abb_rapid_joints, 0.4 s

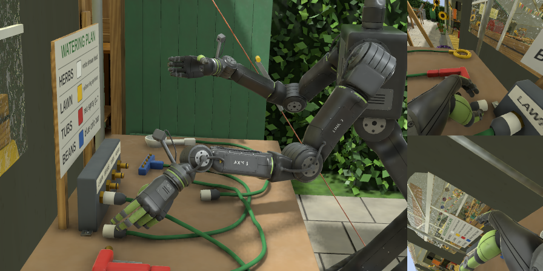R joints 36 26 -22 93 97 -35 46, 580 -65 310, -1 99 16, 100 1 -3, 96, tips 15 -12 123, 21 106 124, 4 106 125, -13 107 122, -28 104 102. L joints 31 21 24 65 -15 -46 85, 611 600 51, 75 3 -66, 4 -100 0, 36, tips 14 -23 124, 24 -74 125, 6 -74 125, -10 -40 66, -21 -39 60. Torso joints 414. Camera 265 1732 600, 14 -95 -28, -99 -15 3
T_ROB_R: MoveAbsJ [35.9,26.0,-21.6,93.1,97.3,-34.9,46.4], vmax, fine, tool0;
T_ROB_R: g_MoveTo 96.0;
T_ROB_R: Set_thumb [14.9,-12.0,123.1];
T_ROB_R: Set_index [21.1,105.6,124.2];
T_ROB_R: Set_middle [3.9,106.3,125.3];
T_ROB_R: Set_ring [-12.5,106.7,121.6];
T_ROB_R: Set_little [-28.1,104.4,102.2];
T_ROB_L: MoveAbsJ [31.2,21.2,23.9,64.6,-15.5,-46.3,85.4], vmax, fine, tool0;
T_ROB_L: g_MoveTo 36.3;
T_ROB_L: Set_thumb [14.1,-23.1,124.1];
T_ROB_L: Set_index [23.8,-74.3,125.2];
T_ROB_L: Set_middle [6.2,-74.5,125.2];
T_ROB_L: Set_ring [-9.8,-39.8,66.3];
T_ROB_L: Set_little [-21.3,-38.8,59.7];
Set_torso [414.0];

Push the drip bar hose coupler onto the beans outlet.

T_ROB_L: MoveAbsJ [34.7,21.2,22.8,56.1,-19.6,-43.2,87.5], vmax, fine, tool0;
T_ROB_L: g_MoveTo 29.2;
T_ROB_L: Set_thumb [15.4,-26.6,124.5];
T_ROB_L: Set_index [23.8,-69.8,125.2];
T_ROB_L: Set_middle [6.2,-69.4,125.2];
T_ROB_L: Set_ring [-9.9,-39.9,66.4];
T_ROB_L: Set_little [-21.0,-38.8,59.5];
